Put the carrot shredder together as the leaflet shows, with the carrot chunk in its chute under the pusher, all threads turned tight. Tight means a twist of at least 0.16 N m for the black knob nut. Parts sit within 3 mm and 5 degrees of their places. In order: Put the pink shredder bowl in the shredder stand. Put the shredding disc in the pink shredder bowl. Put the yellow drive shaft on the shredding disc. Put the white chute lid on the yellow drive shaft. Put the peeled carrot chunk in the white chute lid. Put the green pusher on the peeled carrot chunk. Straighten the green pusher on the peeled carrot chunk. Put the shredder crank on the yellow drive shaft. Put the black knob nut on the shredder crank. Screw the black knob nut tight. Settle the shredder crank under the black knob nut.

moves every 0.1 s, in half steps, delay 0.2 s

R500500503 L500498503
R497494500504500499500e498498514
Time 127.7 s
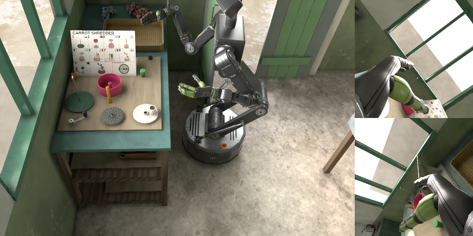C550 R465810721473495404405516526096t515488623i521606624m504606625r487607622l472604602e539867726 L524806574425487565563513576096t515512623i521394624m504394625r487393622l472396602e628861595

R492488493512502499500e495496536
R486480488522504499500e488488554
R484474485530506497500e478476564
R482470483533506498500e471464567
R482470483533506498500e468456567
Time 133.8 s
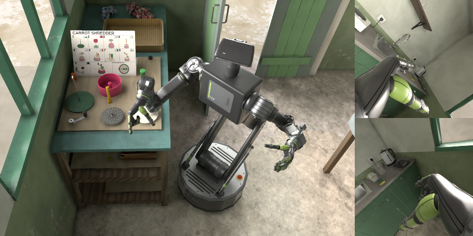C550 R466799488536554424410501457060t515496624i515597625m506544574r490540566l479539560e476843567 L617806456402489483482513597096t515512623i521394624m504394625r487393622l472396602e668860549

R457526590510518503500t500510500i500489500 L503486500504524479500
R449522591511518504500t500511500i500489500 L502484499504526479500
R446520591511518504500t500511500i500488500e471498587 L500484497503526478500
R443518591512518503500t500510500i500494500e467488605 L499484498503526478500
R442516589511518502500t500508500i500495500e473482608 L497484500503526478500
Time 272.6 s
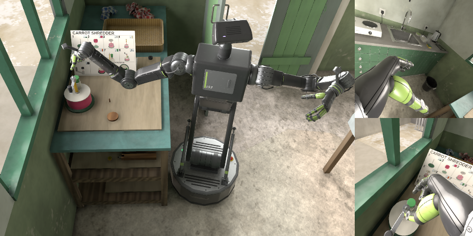C550 R361809607454588487473500596029t515516624i515576625m507544574r490540566l478539559e443823591 L659778507414550505506500600096t515512623i521394624m504394625r487393622l472396602e693811578

hold
hold
B500500499
B498501489
B494504472
B490506456
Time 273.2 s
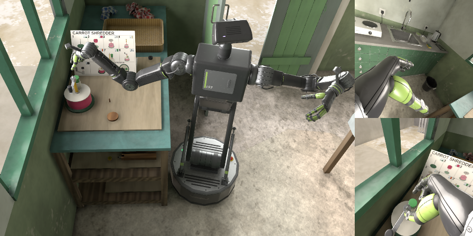C550 R361809608452587486473500596029t515516624i515576625m507544574r490540566l478539559e444824592 L659778506414550506507500600096t515512623i521394624m504394625r487393622l472396602e694811577

R505496504 B488507446
B488507444
B489507450
B492505465
B496502483
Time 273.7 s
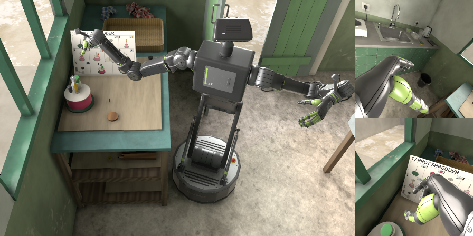C550 R373809649450587495490500600029t515516624i515576625m507544574r490540566l478539559e453824620 L648778497416550521524500597096t515512623i521394624m504394625r487393622l472396602e695811558

B499498487
B500493475
B499489458
B498486447
B497486443
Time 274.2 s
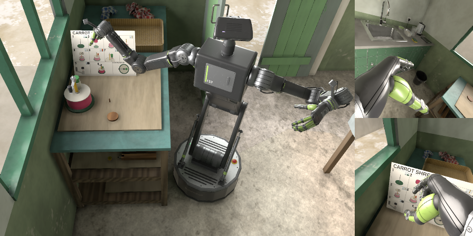C550 R380809669450587500500500600029t515516624i515576625m507544574r490540566l478539559e455824633 L639778491418550529533499594096t515512623i521394624m504394625r487393622l472396602e690811548

B498487449
B499491463
B499495482
hold
hold
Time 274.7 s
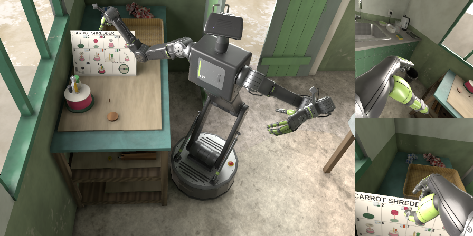C550 R391810707451587508517500599029t515516624i515576625m507544574r490540566l478539559e459824655 L615777486425550543549500587096t515512623i521394624m504394625r487393622l472396602e677811534

hold
hold
hold
R520514503i500501500
R546528505501502502500
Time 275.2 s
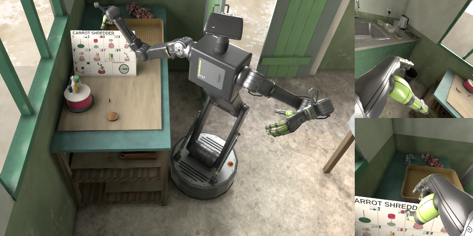C550 R392809706451587508517500599029t515516624i515576625m507544574r490540566l478539559e459824655 L616778486425550543549500587096t515512623i521394624m504394625r487393622l472396602e678811534

R576530508501504504500
R595520513501506504500
R606512518502506503500
R609506518502506503500e543540500
R609502515501506504500e541534504
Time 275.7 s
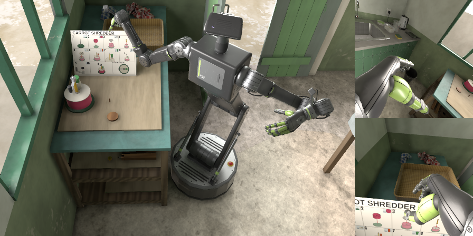C550 R409815709448585511520500598029t515516624i515577625m507544574r490540566l478539559e468837652 L615778486425550543549500587096t515512623i521394624m504394625r487393622l472396602e678811534

R610500513501506504500
R608502511502506503500
R606508508502506503500
R596530505502506503500e546538481
R586554505502504503500
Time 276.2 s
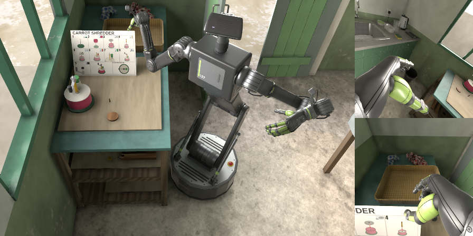C550 R439816713445582515525499597029t515516624i515577625m507544574r490540566l478539559e478845650 L616778486425550543549500587096t515512623i521394624m504394625r487393622l472396602e678811534

R575576506501504502500
R561588504
R550596503500502500500e565544426
R542598503501502502500e565536423
R540602503e562528423
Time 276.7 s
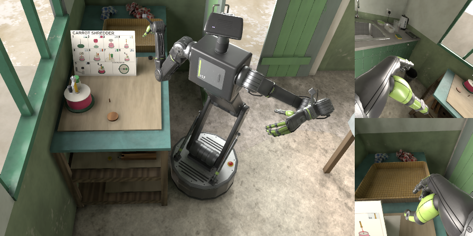C550 R461834714443581518528499596029t515516624i515577625m507544574r490540566l478539559e493858635 L616778486425550543549500587096t515512623i521394624m504394625r487393622l472396602e678811534

R537602502e559520428
R535598504500502500500e553512437
R532592503e547506447
R525574504
R517550502
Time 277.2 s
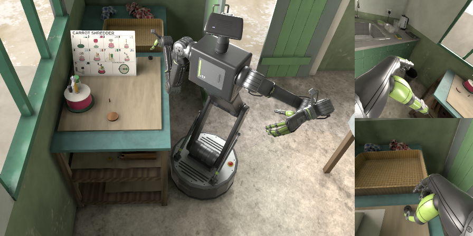C550 R472861715443580518529499596029t515516624i515577625m507544574r490540566l478539559e508863617 L616778485425550543549500587096t515512623i521394624m504394625r487393622l472396602e678811534

R507528500
hold
R497500500
hold
hold
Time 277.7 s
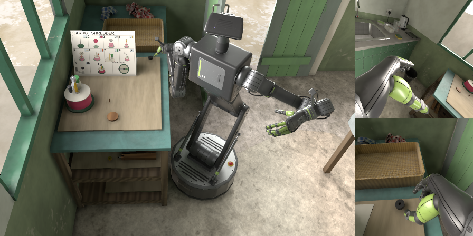C550 R475871716443580519530499595029t515516624i515577625m507544574r490540566l478539559e511863614 L616778485425550543549500587096t515512623i521394624m504394625r487393622l472396602e678811534

hold
R496500501
R494500502
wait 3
R490512503501502502500
R479526506
